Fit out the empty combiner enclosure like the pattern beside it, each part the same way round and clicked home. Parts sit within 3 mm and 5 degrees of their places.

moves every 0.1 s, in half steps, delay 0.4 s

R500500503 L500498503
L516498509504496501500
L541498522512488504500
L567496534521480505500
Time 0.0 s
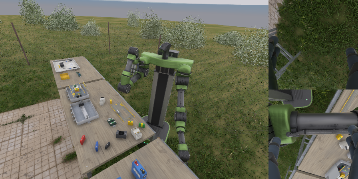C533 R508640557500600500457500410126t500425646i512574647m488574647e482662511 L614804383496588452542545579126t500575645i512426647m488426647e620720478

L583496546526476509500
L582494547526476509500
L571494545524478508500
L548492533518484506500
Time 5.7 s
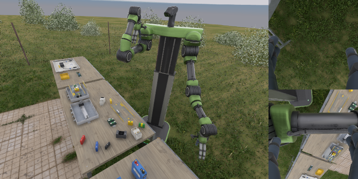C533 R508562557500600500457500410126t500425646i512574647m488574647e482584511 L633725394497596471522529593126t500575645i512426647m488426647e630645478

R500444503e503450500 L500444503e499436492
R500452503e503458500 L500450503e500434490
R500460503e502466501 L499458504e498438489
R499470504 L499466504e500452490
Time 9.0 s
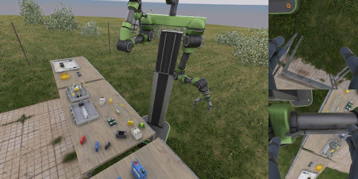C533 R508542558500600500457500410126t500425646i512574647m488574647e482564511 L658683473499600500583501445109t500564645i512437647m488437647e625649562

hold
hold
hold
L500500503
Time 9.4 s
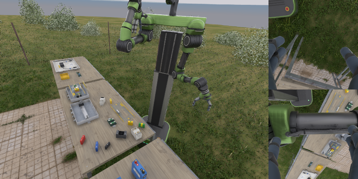C533 R508542557500600500457500410126t500425646i512574647m488574647e482564511 L658683474500600500581500441109t500564645i512437647m488437647e624648566

hold
hold
B502499499
B507494495
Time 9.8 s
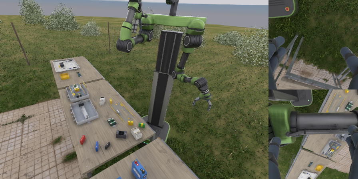C533 R508542558500600500457500410126t500425646i512574647m488574647e482564511 L658683474500600500581500441109t500564645i512437647m488437647e624648566

B515488489
B524481482
B531476476
B538470472
B543465468
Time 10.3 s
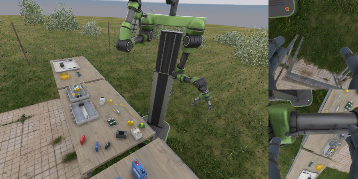C533 R507542558500600500456500410126t500425646i512574647m488574647e481564511 L656683473500600500581500441109t500564645i512437647m488437647e622648566

B548461464
B550459461
B553457459
B554456459
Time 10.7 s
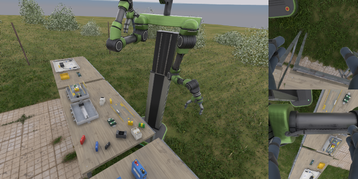C533 R485542555500600500449500414126t500425646i512574647m488574647e454564512 L627683458500600500575500434109t500564645i512437647m488437647e601648553

L501498506 B554456459
B552457460
B550459462
B546462465
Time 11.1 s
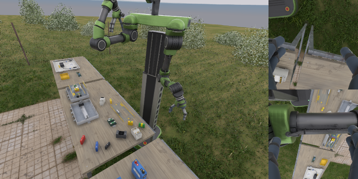C533 R456542556500600500439500421126t500425646i512574647m488574647e421564516 L585683443500600500567500426109t500564645i512437647m488437647e571648540

B541466468
B535472473
B529478478
B522483484
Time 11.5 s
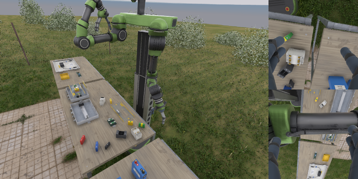C533 R430542559500600500431500427126t500425646i512574647m488574647e396564522 L548683434500600500559500419109t500564645i512437647m488437647e547648533

B514489489
hold
hold
hold
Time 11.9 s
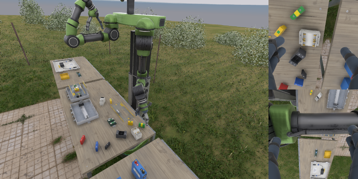C533 R412542564500600500426500433126t500425646i512574647m488574647e373564530 L520683430501600500553499415109t500564645i512437647m488437647e525648529

hold
hold
hold
hold
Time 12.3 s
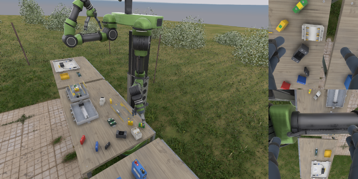C533 R410542565500600500425500434126t500425646i512574647m488574647e368564531 L516683429500600500552500414109t500564645i512437647m488437647e520648528

hold
hold
hold
hold
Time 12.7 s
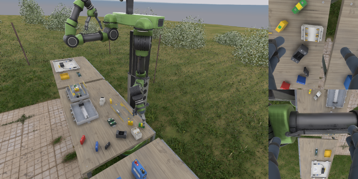C533 R410542564500600500425500434126t500425646i512574647m488574647e368564531 L516683429500600500552500414109t500564645i512437647m488437647e520648527

hold
hold
L497526500
L496556499
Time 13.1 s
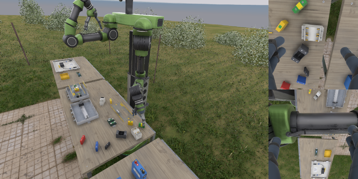C533 R410542565500600500425500434126t500425646i512574647m488574647e368564532 L516683429500600500552500414109t500564645i512437647m488437647e520648527

L492582497500502500500
L489590495
L489582495
L492568497
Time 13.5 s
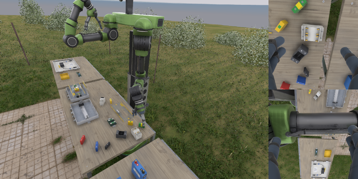C533 R410542564500600500425500434126t500425646i512574647m488574647e368564531 L516685429500600500552500414109t500564645i512437647m488437647e520648527

L496542499
hold
hold
hold
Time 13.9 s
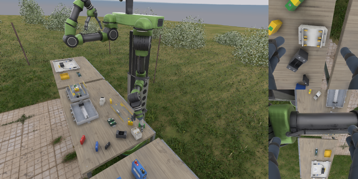C533 R410542565500600500425500434126t500425646i512574647m488574647e368564531 L514700428500600500551500414109t500564645i512437647m488437647e521647528

hold
L503530502t500494500i500505500m500505500
L503558502
L502576504502500501500t500494500i500505500m500505500
L500572503t500494500i500505500m500505500
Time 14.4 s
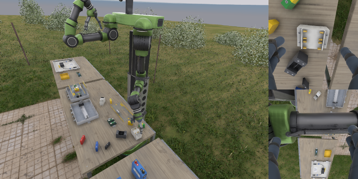C533 R410542565500600500425500434126t500425646i512574647m488574647e368564531 L513704428500600500551500414109t500564645i512437647m488437647e521647528

L500556503t500494500i500505500m500505500
L502540501t500494500i500505500m500505500
L502522501t500494500i500505500m500505500
Lt500494500i500505500m500505500
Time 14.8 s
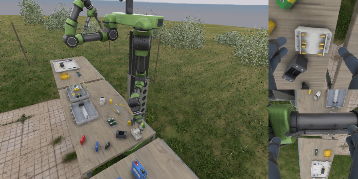C533 R410542565500600500425500434126t500425646i512574647m488574647e368564532 L514711428500600500551500414099t500558645i512442647m488442647e521648528

Lt500494500i500505500m500505500
Lt500499500i500505500m500505500
Lt500493500i500505500m500505500
Lt500477498i500517500m500517500
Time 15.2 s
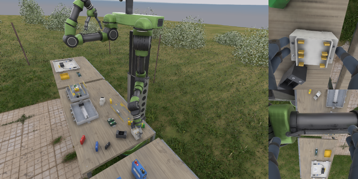C533 R410542565500600500425500434126t500425646i512574647m488574647e368564531 L513719428500600500551501414087t500551645i512448647m488448647e521648527

Lt500463492i500527497m500527497
Lt500459490i500532496m500532496
Lt500459489i500534495m500534495
hold
hold
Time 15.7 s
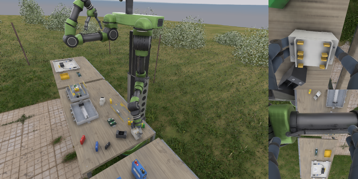C533 R410542565500600500425500434126t500425646i512574647m488574647e368564531 L513719428500600500551501414077t500545645i512451646m488451646e521648527

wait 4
L496464502498502499500
L485430507498506499500
L451408519498518499500
L416410533500532500500
L384430547500548500500
L367450557502556501500
L358470565502560501500
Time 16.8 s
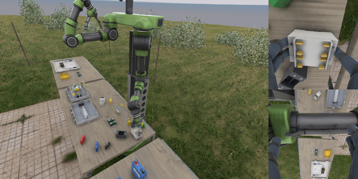C533 R410542564500600500425500434126t500425646i512574647m488574647e368564531 L512713428500600500549500413077t500545645i512451646m488451646e522647529

L356480566502562501500
L353486569502562501500
L355490570500562503500
L355494573500560503500
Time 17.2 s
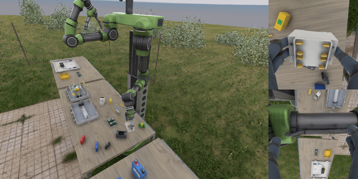C533 R410542565500600500425500434126t500425646i512574647m488574647e368564531 L493702436501600499525499403077t500545645i512451646m488451646e531646529

L356498576502558501500
L356498578502554501500
L356500578502552501500
L358500579503548502500
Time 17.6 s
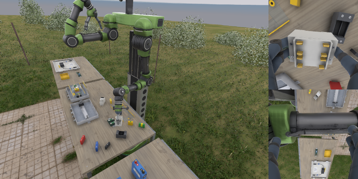C533 R410542565500600500425500434126t500425646i512574647m488574647e368564531 L469699447501600499490499401077t500545645i512451646m488451646e536647520

L358502582503546502500
L360504583502542501500
L362504585502540501500
L362506587502536501500
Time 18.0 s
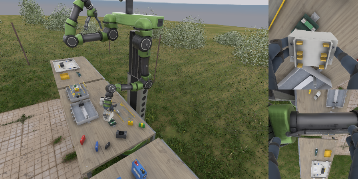C533 R410542565500600500425500434126t500425646i512574647m488574647e368564531 L448699458501600499463499407077t500545645i512451646m488451646e532649512

L364506589500534503500
L366508593500530503500
L368510592502528501500
L367512594502526501500
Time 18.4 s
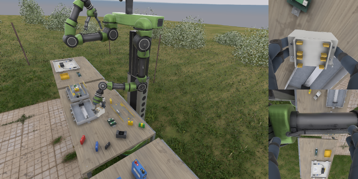C533 R410542565500600500425500434126t500425646i512574647m488574647e368564531 L425700471501600499441500419077t500545645i512451646m488451646e519650506

L370516593502526501500
L380520590502522501500
L394524581502520501500
L420530563500514503500
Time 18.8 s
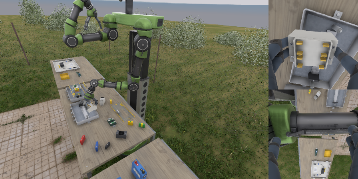C533 R410542565500600500425500434126t500425646i512574647m488574647e368564531 L399702488501600499426500433077t500545645i512451646m488451646e496648505

L447532543500510503500
L473524523
hold
hold
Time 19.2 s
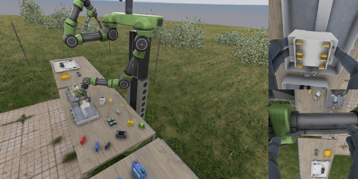C533 R410542565500600500425500434126t500425646i512574647m488574647e368564531 L381705501501600499419501442077t500545645i512451646m488451646e481644507

hold
hold
hold
L503498500
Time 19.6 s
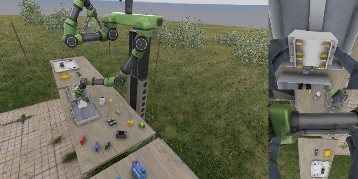C533 R410542565500600500425500434126t500425646i512574647m488574647e368564531 L374710506501600499416500446077t500545645i512451646m488451646e474640509

hold
L504498498
hold
hold
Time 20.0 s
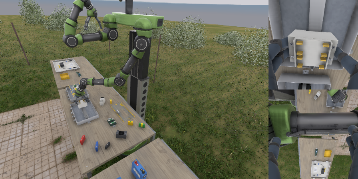C533 R410542565500600500425500434126t500425646i512574647m488574647e368564531 L374710506500600499416500446077t500545645i512451646m488451646e474640509

hold
hold
L502500501
L499504502
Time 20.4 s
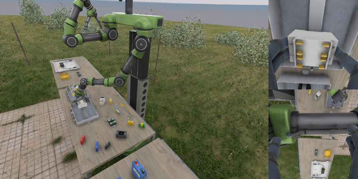C533 R410542565500600500425500434126t500425646i512574647m488574647e368564531 L374710506500600499416500446077t500545645i512451646m488451646e474640509

L499508502503500500500
L496508502
L496510502
L496510502
L498510503
L498510503
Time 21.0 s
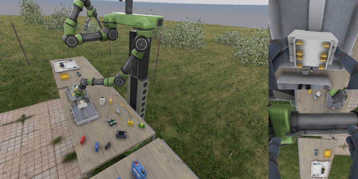C533 R410542565500600500425500434126t500425646i512574647m488574647e368564531 L373711506500600500416500446077t500545645i512451646m488451646e473640509

L500510503
L500512503
L502510501
L502510501
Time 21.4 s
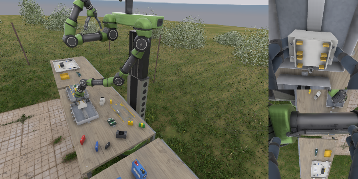C533 R410542565500600500425500434126t500425646i512574647m488574647e368564531 L372713507501600501416501446077t500545645i512451646m488451646e472639509

L502508501
L504508501
L504508501501500498500
L507510500
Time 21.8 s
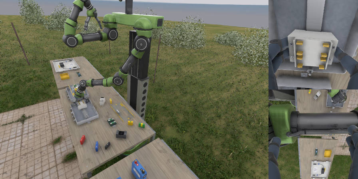C533 R410542565500600500425500434126t500425646i512574647m488574647e368564531 L372716507501600501416501446077t500545645i512451646m488451646e470638509

L508514499
L510518500
L513522499
L513528499500500497500
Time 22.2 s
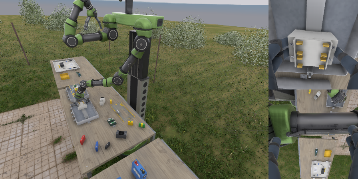C533 R410542565500600500425500434126t500425646i512574647m488574647e368564531 L372717507501600501416501446077t500545645i512451646m488451646e470638509

L514532498
L516536499501500496500
L518538499
L520542500
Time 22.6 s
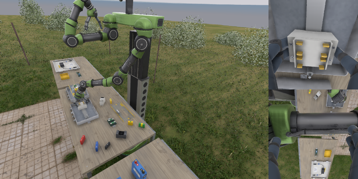C533 R410542565500600500425500434126t500425646i512574647m488574647e368564531 L372717507500600501416501446077t500545644i512451646m488451646e469637509

L500500500500500500500
R498500499
hold
hold
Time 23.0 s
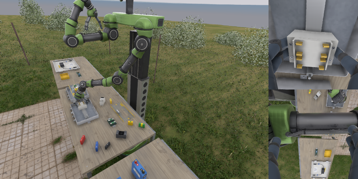C533 R410542565500600500425500434126t500425646i512574647m488574647e368564531 L372718507501600501416501446077t500545644i512451646m488451646e468637509

hold
hold
L503498500t500464492i500532496m500532496
Lt500483499i500514500m500514500
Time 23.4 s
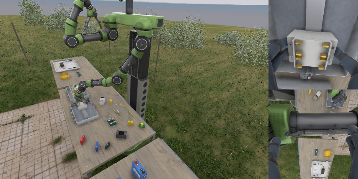C533 R410542565500600500425500434126t500425646i512574647m488574647e368564531 L371717507501600502416502446077t500544644i512450646m488450646e469637509

L504496498t500501500i500499500m500499500
L504492498t500502500i500498500m500498500
L510470497t500503500i500498500m500498500
L518444493t500503500i500497500m500497500
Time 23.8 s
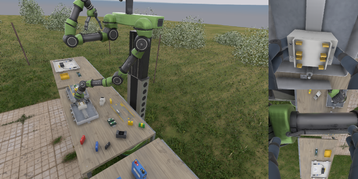C533 R410542565500600500425500434126t500425646i512574647m488574647e368564532 L372717507501600501416502446077t500545644i512450646m488450646e469637509

L544430480t500512500i500491500m500491500
L573434464500502500500t500519501i500484500m500484500
L604448449t500518501i500486500m500485500
L626462439i500493500m500493500
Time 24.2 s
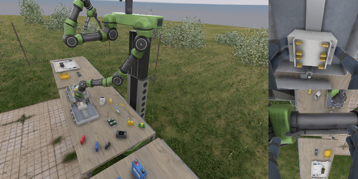C533 R409542565500600500425500434126t500425646i512574647m488574647e368564532 L372716507501600501416502446083t500548644i512448646m488448646e470638509

L638476433
L645486430500498500500
L645494430498496499500
L645500430498494499500
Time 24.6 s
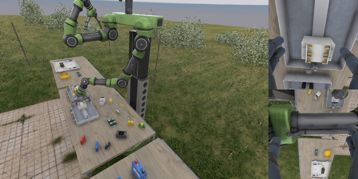C533 R410542565500600500425500434126t500425646i512574647m488574647e368564531 L381705502500600501416501446114t500565645i512434647m488433647e482644507

L643504429498492499500
L642508431500490500500
L642512431498486499500
L641518432497484500500
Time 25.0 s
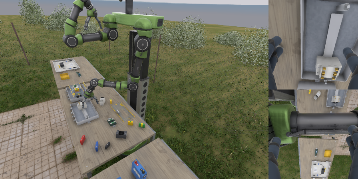C533 R410542565500600500425500434126t500425646i512574647m488574647e368564532 L407702489500600501416501445120t500569645i512432646m488432647e511650505

L633524436497480500500
L620530444498480499500
L593536457498482499500
L566538471498488499500
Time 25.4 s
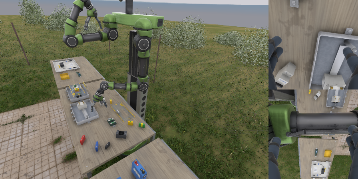C533 R410542565500600500425500434126t500425646i512574647m488574647e368564532 L428703479500600501419501441120t500569645i512432646m488432647e527650507

L536530484
L516516492
hold
hold
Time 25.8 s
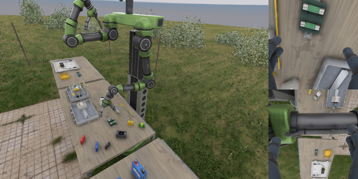C533 R410542565500600500425500434126t500425646i512574647m488574647e368564532 L449709468500600501427500432120t500569645i512432646m488432647e541646517

hold
hold
hold
hold
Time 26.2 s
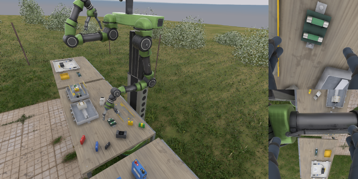C533 R410542565500600500425500434126t500425646i512574647m488574647e368564532 L452712466500600500428500431120t500569645i512432646m488432647e542646518

L500500503
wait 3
L502520501500498500500t500495500i500505500m500504500
L502540501t500487500i500512500m500512500
L500554500i500512500m500512500
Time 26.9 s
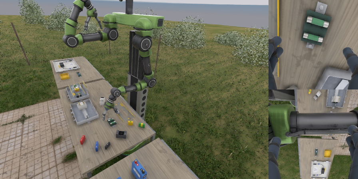C533 R410542565500600500425500434126t500425646i512574647m488574647e368564532 L452712467500600500428500431120t500569645i512432646m488432647e542646518

L499550502t500488500i500512500m500511500
L499540502t500488500i500512500m500512500
L502528501t500488500i500512500m500512500
L502516501t500488500i500512500m500512500
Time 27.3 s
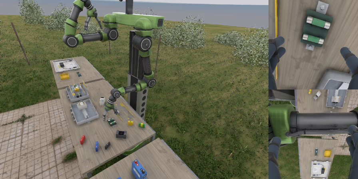C533 R410542565500600500425500434126t500425646i512574647m488574647e368564532 L452716467500600500428500430104t500561646i512440647m488440647e541646518

Lt500488500i500512500m500512500
Lt500488500i500512500m500512500
Lt500488500i500512500m500512500
Lt500498500i500501500m500501500
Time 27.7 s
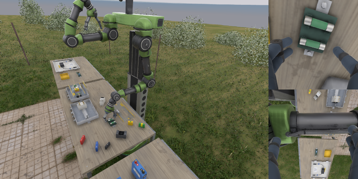C533 R410542565500600500425500434126t500425646i512574647m488574647e368564532 L452723467500600500428500430076t500547645i512454647m488454647e540647517

Lt500494499i500504499m500504499
Lt500491498i500507499m500507499
Lt500488497i500510498m500510498
Lm500507499
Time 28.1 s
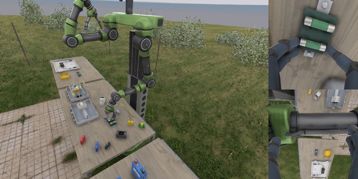C533 R410542565500600500425500434126t500425646i512574647m488574647e368564532 L452723467500600500429500430048t500533646i512467647m488467647e540647517

Lt500491498i500513498m500505499
L494484505499502502500m500503500
L480458510500504503500
L452436525500508503500i500514498
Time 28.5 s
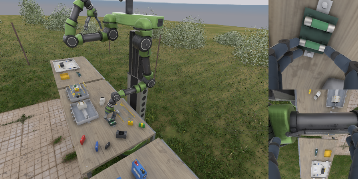C533 R410542565500600500425500434126t500425646i512574647m488574647e368564532 L452723467500600500429500430041t500529644i512466646m488475645e540647517

L421430544500512500500
L392438560500512500500
L375450570500512500500
L367460574
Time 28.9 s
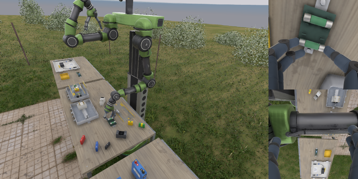C533 R410542565500600500425500434126t500425646i512574647m488574647e368564532 L449718468499600500427499431039t500528644i512466647m488477645e540647516

L366466575500506500500
L366472575
L366476575
L366478575502498501500
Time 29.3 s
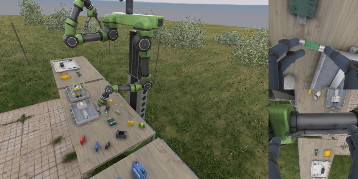C533 R410542565500600500425500434126t500425646i512574647m488574647e368564531 L433710477499600500423499436039t500528644i512466647m488477645e533649509

L366480575502496501500
L366484575502494501500
L366486575502492501500
L371488572502490501500
